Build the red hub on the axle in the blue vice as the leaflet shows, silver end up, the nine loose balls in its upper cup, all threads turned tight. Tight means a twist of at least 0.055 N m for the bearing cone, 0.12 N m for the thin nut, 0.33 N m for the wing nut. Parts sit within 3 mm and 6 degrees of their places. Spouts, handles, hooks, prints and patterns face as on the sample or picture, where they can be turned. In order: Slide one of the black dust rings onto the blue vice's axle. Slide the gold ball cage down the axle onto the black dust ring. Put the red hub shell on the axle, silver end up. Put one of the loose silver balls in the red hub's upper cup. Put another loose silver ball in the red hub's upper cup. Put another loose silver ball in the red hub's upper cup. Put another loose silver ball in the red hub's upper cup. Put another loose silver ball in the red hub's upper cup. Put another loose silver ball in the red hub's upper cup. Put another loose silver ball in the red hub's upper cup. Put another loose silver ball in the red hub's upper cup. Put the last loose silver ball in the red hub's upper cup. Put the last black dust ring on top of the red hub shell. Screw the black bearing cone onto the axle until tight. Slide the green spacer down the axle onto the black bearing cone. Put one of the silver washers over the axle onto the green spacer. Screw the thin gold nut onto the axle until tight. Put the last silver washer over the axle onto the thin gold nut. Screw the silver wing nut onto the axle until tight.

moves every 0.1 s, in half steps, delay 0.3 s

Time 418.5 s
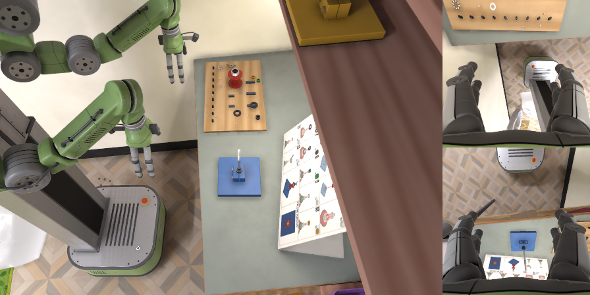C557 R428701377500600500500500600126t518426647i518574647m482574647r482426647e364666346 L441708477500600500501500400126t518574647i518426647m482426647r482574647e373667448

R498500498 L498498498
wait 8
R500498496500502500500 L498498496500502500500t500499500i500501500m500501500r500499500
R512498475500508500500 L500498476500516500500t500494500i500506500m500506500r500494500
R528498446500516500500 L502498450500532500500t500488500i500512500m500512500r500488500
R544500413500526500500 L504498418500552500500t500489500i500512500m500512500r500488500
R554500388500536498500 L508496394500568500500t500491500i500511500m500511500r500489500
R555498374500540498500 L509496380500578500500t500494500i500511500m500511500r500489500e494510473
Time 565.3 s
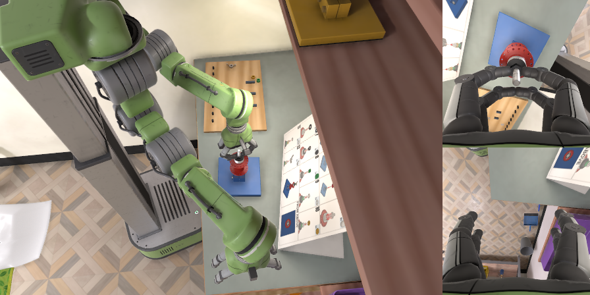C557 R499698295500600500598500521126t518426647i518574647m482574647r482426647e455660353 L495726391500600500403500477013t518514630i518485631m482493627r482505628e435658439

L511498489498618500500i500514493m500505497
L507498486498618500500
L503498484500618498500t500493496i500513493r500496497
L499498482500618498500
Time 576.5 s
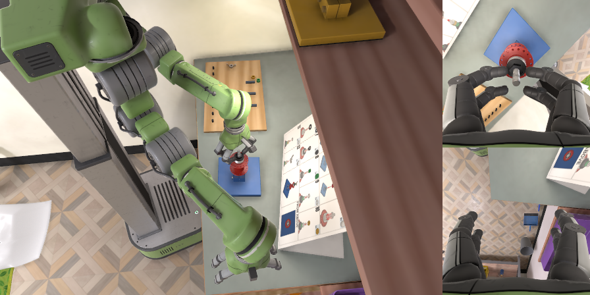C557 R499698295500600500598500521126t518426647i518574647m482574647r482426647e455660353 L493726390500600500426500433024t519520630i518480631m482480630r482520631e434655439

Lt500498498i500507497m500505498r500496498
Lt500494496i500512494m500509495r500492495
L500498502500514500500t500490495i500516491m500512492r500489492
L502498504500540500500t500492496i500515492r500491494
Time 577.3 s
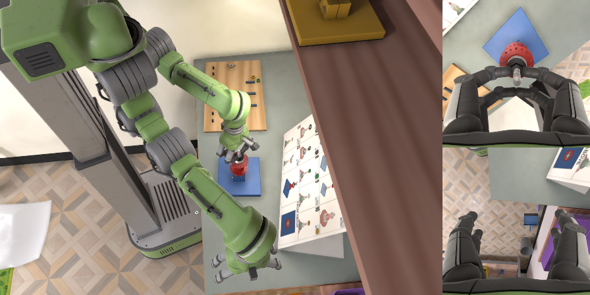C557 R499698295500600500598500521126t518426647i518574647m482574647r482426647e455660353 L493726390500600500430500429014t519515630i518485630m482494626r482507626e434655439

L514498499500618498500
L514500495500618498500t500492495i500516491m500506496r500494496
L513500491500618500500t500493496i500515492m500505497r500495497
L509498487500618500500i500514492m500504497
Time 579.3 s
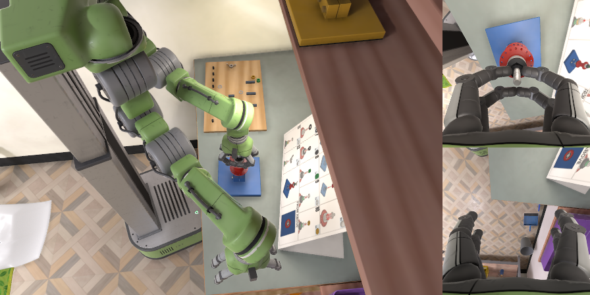C557 R499698295500600500598500521126t518426647i518574647m482574647r482426647e455660353 L495726382500600500595500468013t519515631i518486631m482495627r482507627e437670434

L493498508500552502500t500501500i500499500m500499500r500501500
Lt500502500i500499500m500498500r500502500e506538496
L498498500500492500500t500502499i500498499m500497499r500503499
L500498496500470500500t500503499i500497499m500497500r500503500
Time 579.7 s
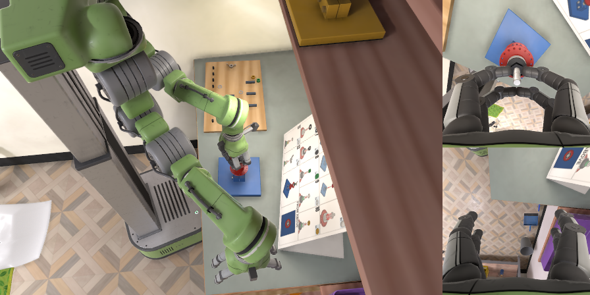C557 R499698295500600500598500521126t518426647i518574647m482574647r482426647e455660353 L492726384500600500548500412014t519515631i518485632m482495628r482507628e435674436

L502498494500444500500t500506499i500493499m500489501r500509501
L507498490500416498500t500504500i500495499m500489502r500509502
L509498491500396498500t500501501i500498500m500490503r500508503
L513496493498390500500r500505502
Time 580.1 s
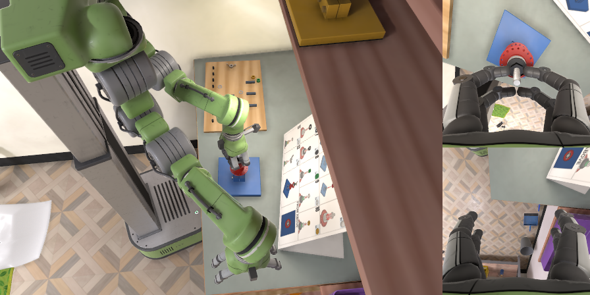C557 R499698295500600500598500521126t518426647i518574647m482574647r482426647e455660353 L492726384500600500548500412019t519518630i518483631m482492627r482510627e435674436

L514498497498390500500t500499500m500497501
L514500499500390500500
L514498503500390500500m500499500
L512498507500390498500
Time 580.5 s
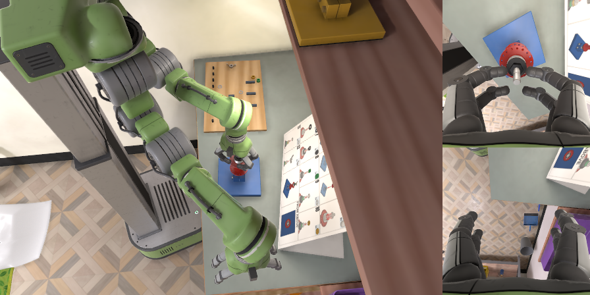C557 R499698295500600500598500521126t518426647i518574647m482574647r482426647e455660353 L494726382500600500589500455027t519521631i518479631m482482630r482518630e437669434

L511498509500390498500
L511498511500390500500
L509498515500390500500
L505498516500390500500
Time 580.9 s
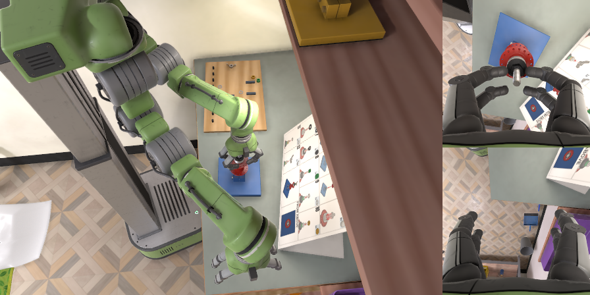C557 R499698295500600500598500521126t518426647i518574647m482574647r482426647e455660353 L498726383500600500590500544026t519521630i518479631m482480630r482520630e439664433

L501500518500390500500
L499498518500390500500
L495498520500390498500
L491498517500390498500
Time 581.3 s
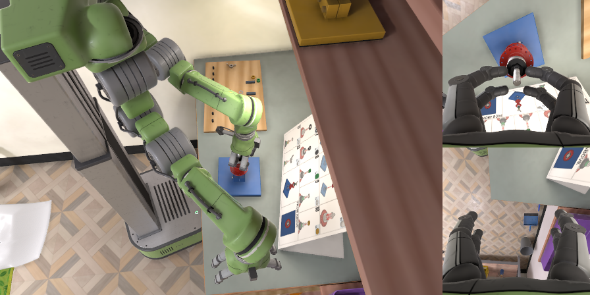C557 R499698295500600500598500521126t518426647i518574647m482574647r482426647e455660353 L501726385500600500530500595026t519521630i518479631m482480630r482520630e441661434

L487500517500390500500
L485498515500388500500
L483498511500390500500
L481500507500392500500
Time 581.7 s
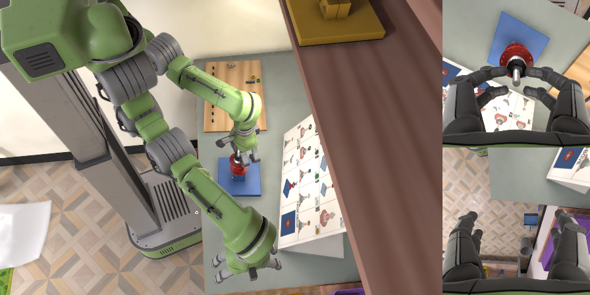C557 R499698295500600500598500521126t518426647i518574647m482574647r482426647e455660353 L500726389500600500452500588025t519521630i518479631m482480630r482520630e439658437

L482500505500390500500
L480498503500388500500
L480498499500390500500
L480500495500390500500
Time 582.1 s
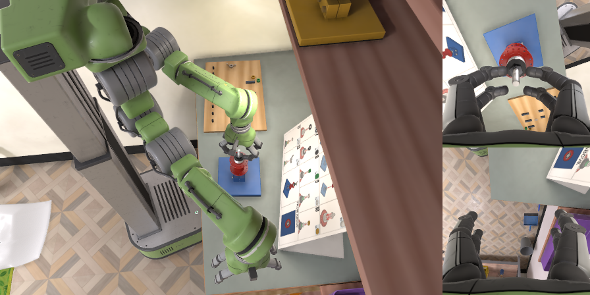C557 R499698295500600500598500521126t518426647i518574647m482574647r482426647e455660353 L497726391500600500403500525025t519521630i518479631m482480630r482520630e437655439

L484498493500404500500t500495500i500505500m500505500r500495500
L488498493500430500500m500510500
L492500497500460500500t500495500i500505500m500505500
L496500500500482498500t500497500i500505500m500505500r500495500
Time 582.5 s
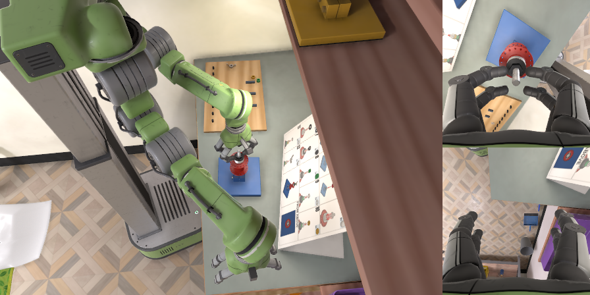C557 R499698295500600500598500521126t518426647i518574647m482574647r482426647e455660353 L494726390500600500416500446025t519521630i518479631m482480630r482520630e434655439

Lt500498500i500500499m500503500r500495500
Lt500502500i500501499m500501500r500499500
Lt500499498i500507496m500505497r500496497
L498498502500512500500t500495496i500513494m500509494r500492495
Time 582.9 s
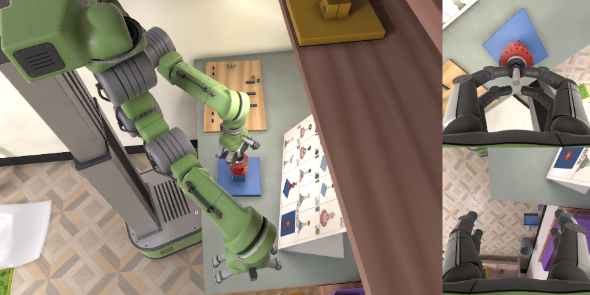C557 R499698295500600500598500521126t518426647i518574647m482574647r482426647e455660353 L493726389500600500440500420016t519516631i518484631m482486630r482515630e434655439

L502498504500530500500t500492495i500515492m500512492r500488493
L502498504500542500500m500509495r500491495
L502498504500546500500t500491496i500516492m500508497r500492497
L502498504500546500500
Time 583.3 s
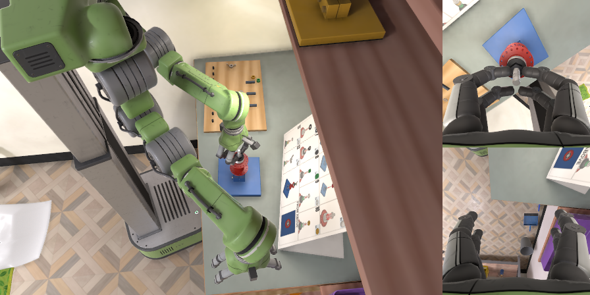C557 R499698295500600500598500521126t518426647i518574647m482574647r482426647e455660353 L493726390500600500437500422014t519515629i518485630m482491628r482510628e434655439

L502498504500546500500
L496500500500490500500i500517491
hold
hold
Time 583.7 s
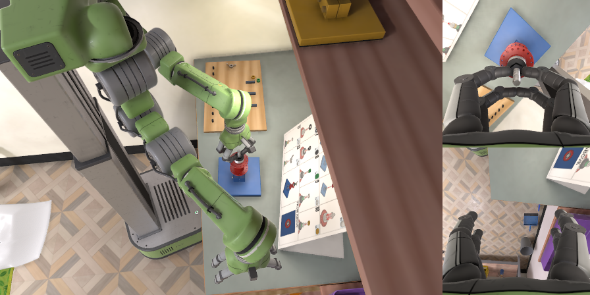C557 R499698295500600500598500521126t518426647i518574647m482574647r482426647e455660353 L494726391500600500416500446014t519515630i518485631m482495627r482507627e434656440

hold
hold
L500500502500520500500
L502502504500542500500
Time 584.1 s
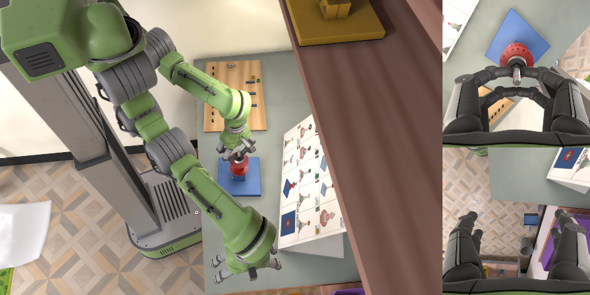C557 R499698295500600500598500521126t518426647i518574647m482574647r482426647e455660353 L494726390500600500418500442013t519515630i518486631m482495627r482507628e434656439

L504502504500550500500t499492496i500515491m500506496r500494496
L504502502500546500500i500515492m500506497
L500502502500530500500
Lt500492496
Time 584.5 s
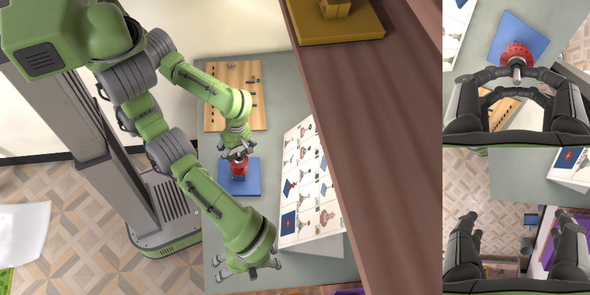C557 R499698295500600500598500521126t518426647i518574647m482574647r482426647e455660353 L495726391500600500409500459013t519515630i518486631m482495627r482507628e434656440

hold
L496502502
L496502502502506500500t500493496i500515492m500505497r500495497
L500502502502522500500i500514492
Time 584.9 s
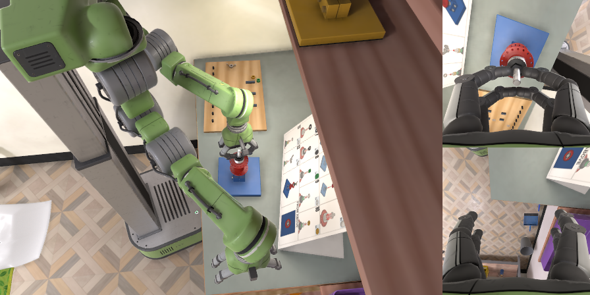C557 R499698295500600500598500521126t518426647i518574647m482574647r482426647e455660353 L495726391500600499403500474014t518515630i518485631m482495627r482507628e435657440

L502502502500540500500
L504502502500550500500
L504502502502548500500
L500502502502532500500t500492496i500516491r500494497
hold
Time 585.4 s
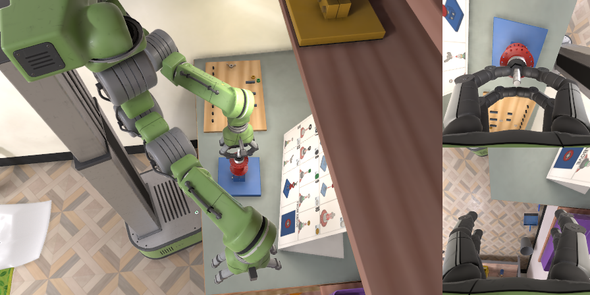C557 R499698295500600500598500521126t518426647i518574647m482574647r482426647e455660353 L496726391500600500401500488015t518516630i518485631m482495627r482507628e435658440

Lt500491496m500506497
Lr500494496
Lt500493496i500512493m500505497r500495497
Lt500498499i500505498m500502499r500498499
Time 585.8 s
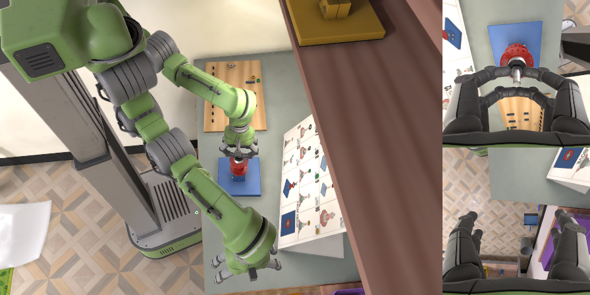C557 R499698295500600500598500521126t518426647i518574647m482574647r482426647e455660353 L497726391500600500401500511015t518516631i518485631m482495627r482507628e436658439

L496496506t500501500i500499500m500499500r500501500
L497476512t500502500
L502458524500502500500t500501500
L512458559500510500500t500502500i500499500m500498500r500502500
L521476596500522500500t500505500i500494500m500489502r500510502
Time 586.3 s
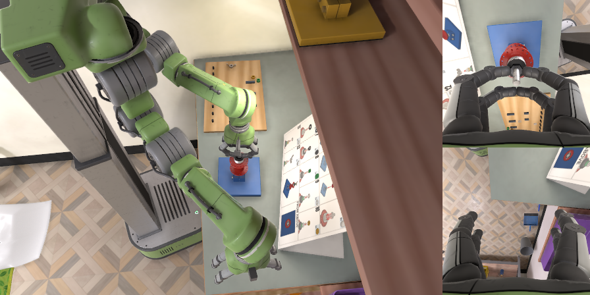C557 R499698295500600500598500521126t518426647i518574647m482574647r482426647e455660353 L497725391500600500401500511016t518516631i518484632m482494628r482508628e436658439

L527504618500534500500t500503500i500496499m500488502r500510502
L531526627500544500500m500489502r500509502
L529540626502552500500
L529544624502556500500m500497501
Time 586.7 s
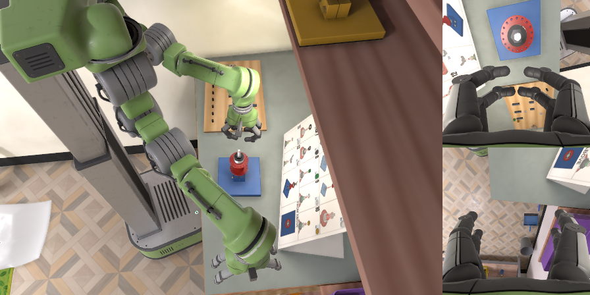C557 R499698295500600500598500521126t518426647i518574647m482574647r482426647e455660353 L500718406500600499403500523023t518520631i518481631m482489629r482513629e435657446

L529546622502560500500
L529546622500562498500
L529546624500564498500
L529546626502564498500
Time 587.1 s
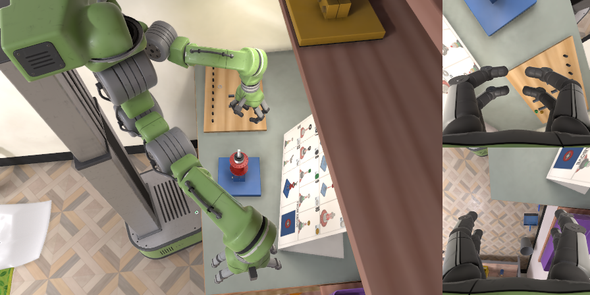C557 R499698295500600500598500521126t518426647i518574647m482574647r482426647e455660353 L507727433499600499418500558025t518520631i518480630m482481630r482519630e434664457

L529546626502562498500
L529548622502560498500
L529546622502560498500
L529546622502556498500
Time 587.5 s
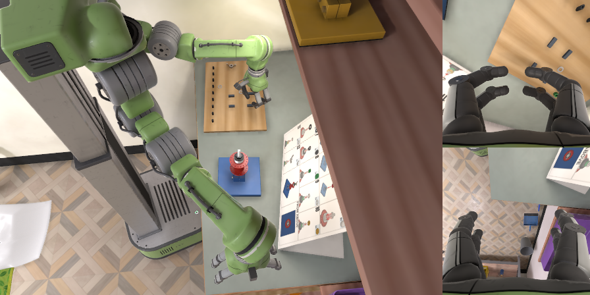C557 R499698295500600500598500521126t518426647i518574647m482574647r482426647e455660353 L513737459499600499453500588024t518520631i518480630m482480630r482519630e436671467

L529546622500550498500
L530544616500542498500
L523536594502528498500
L515524565502516498500
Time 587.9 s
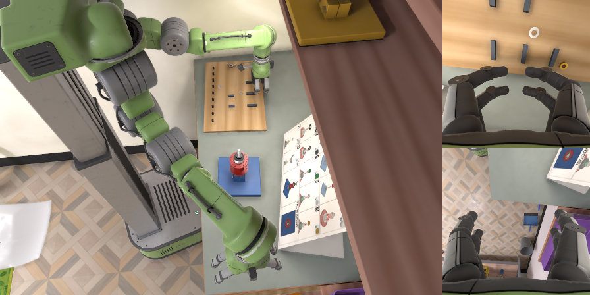C557 R499698295500600500598500521126t518426647i518574647m482574647r482426647e455660353 L520748485499600499493501600024t518520631i518480630m482480630r482519630e443675477

L506510532
hold
L498498500502500498500
hold
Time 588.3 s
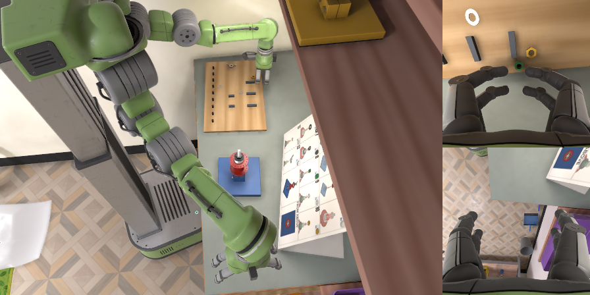C557 R499698295500600500598500521126t518426647i518574647m482574647r482426647e455660353 L524755503499600499512501599024t518520631i518480630m482480630r482519630e451674486

L498502500
L500514500
L500528500t500496500i500503500m500503500r500498500
L500528500500500498500t500494500i500505500m500505500r500495500
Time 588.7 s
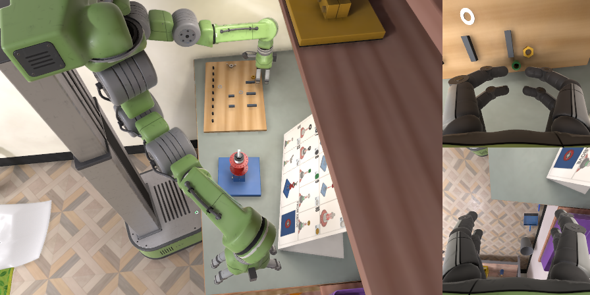C557 R499698295500600500598500521126t518426647i518574647m482574647r482426647e455660353 L524755504500600500512500599024t518520631i518480630m482480630r482519630e451674486

L498522500
L498510500t500496500i500505500m500505500r500495500
Li500505500m500505500r500495500
Lt500501500i500502500
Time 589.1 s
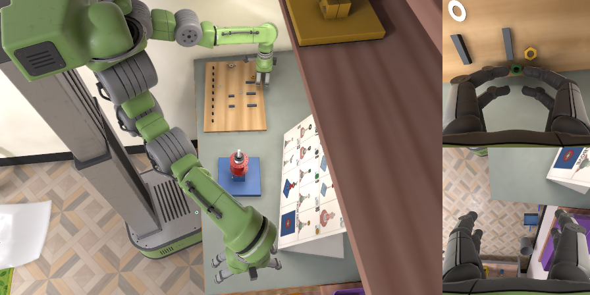C557 R499698295500600500598500521126t518426647i518574647m482574647r482426647e455660353 L525760503500600500512500599017t518516631i518483630m482483630r482517630e453675487

Lt500501499i500502499m500502499r500498499
Lt500498497i500505496m500503497r500497497
Lt500496497i500506496m500504496r500496496
L496496498t500494498i500507497m500505497r500495497
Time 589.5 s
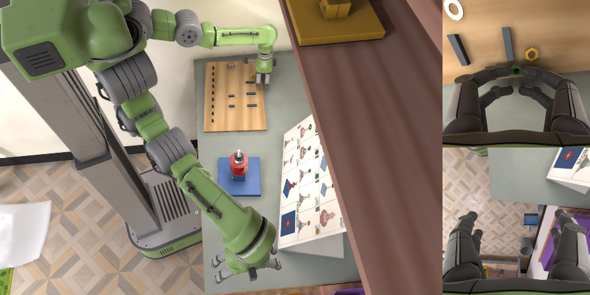C557 R499698295500600500598500521126t518426647i518574647m482574647r482426647e455660353 L525761503500600500512500599013t518515631i518486631m482488630r482511630e453675487

L493486481t500495499m500504499r500496499
L489472459
L483458425
L477448398i500507497
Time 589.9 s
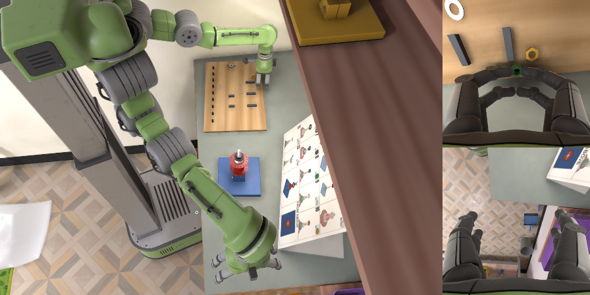C557 R499698295500600500598500521126t518426647i518574647m482574647r482426647e455660353 L525761503500600500512500599011t518514630i518487629m482492627r482507627e453675487

L475446382
L473446376
L473446374
L473446374
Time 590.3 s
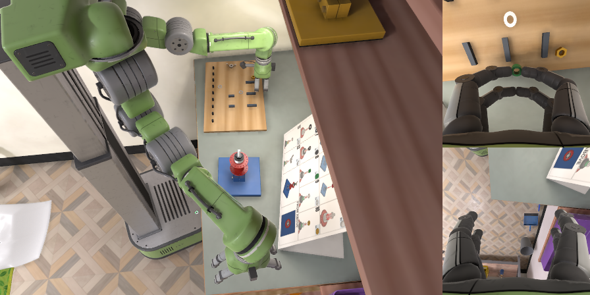C557 R499698295500600500598500521126t518426647i518574647m482574647r482426647e455660353 L522753489501600500512499599011t518514630i518487630m482493628r482507628e446677479

L475448374
L475448374
L473448374
L473448374
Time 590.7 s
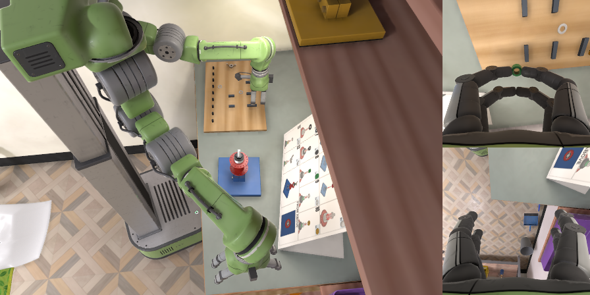C557 R499698295500600500598500521126t518426647i518574647m482574647r482426647e455660353 L516740459501600501512499599011t518514630i518487630m482493628r482507628e439675469

L473450372
L475450374
L473448374
L473448374
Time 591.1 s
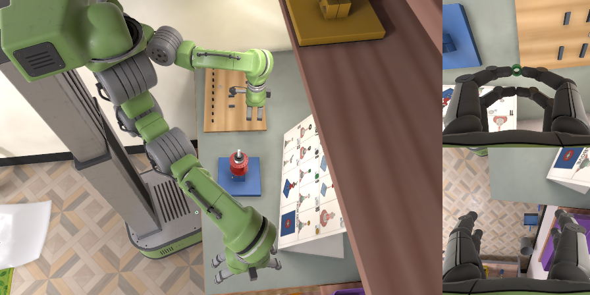C557 R499698295500600500598500521126t518426647i518574647m482574647r482426647e455660353 L512731435501600501512499599011t518514630i518487630m482493628r482507628e438670459

L473450376
L475452382
L479460406
L485472437
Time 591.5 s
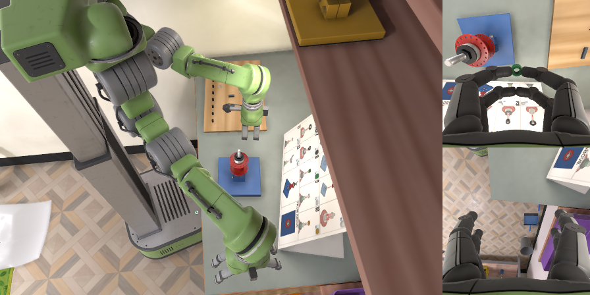C557 R499698295500600500598500521126t518426647i518574647m482574647r482426647e455660353 L507719404501600501512499599011t518514630i518487630m482493628r482507628e440661446

L490486469
hold
hold
hold
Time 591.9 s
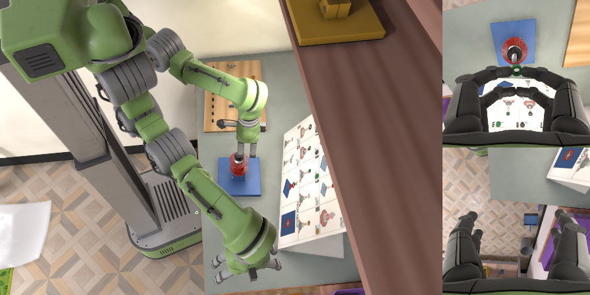C557 R499698295500600500598500521126t518426647i518574647m482574647r482426647e455660353 L503712386500600501512499599011t518514630i518487630m482493628r482507628e442653435

L492506503
L486514503
L488514503
L494512502
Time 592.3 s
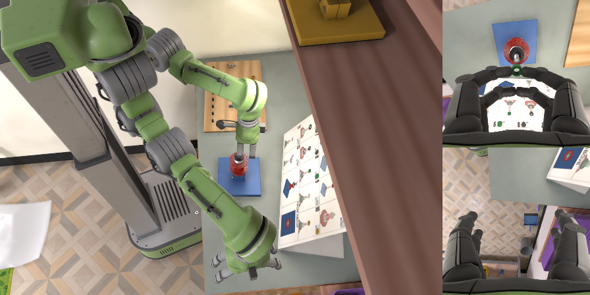C557 R499698295500600500598500521126t518426647i518574647m482574647r482426647e455660353 L503712386500600500512500599011t518514630i518487630m482493628r482507628e442652434

L496512502
L496516502
L498526502
L498536502
